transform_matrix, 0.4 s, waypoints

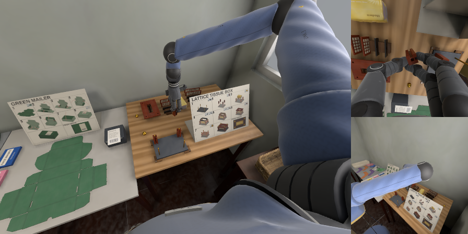R 723 -228 979, 0 0 -100, -100 -7 0, 1, tips 0 -14 175, 15 23 178, -15 -2 173. Base. Head -19 48. Camera 132 -32 1587, 63 -22 -75, -33 -94 0
matrix: 0.074 -0.997 0.002 0.723 -0.997 -0.074 -0.002 -0.228 0.002 -0.002 -1.000 0.979; gripper: 0.001; thumb: 0.000 -0.014 0.175; index: 0.015 0.023 0.178; middle: -0.015 -0.002 0.173
base: 0.000 0.000 0.000
head: -0.337 0.836

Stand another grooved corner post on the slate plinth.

matrix: 0.547 -0.837 -0.006 0.638 -0.837 -0.547 -0.002 -0.156 -0.002 0.006 -1.000 0.998; gripper: 0.000; thumb: 0.000 0.010 0.163; index: 0.015 -0.010 0.163; middle: -0.015 -0.005 0.172
base: 0.000 0.000 0.001
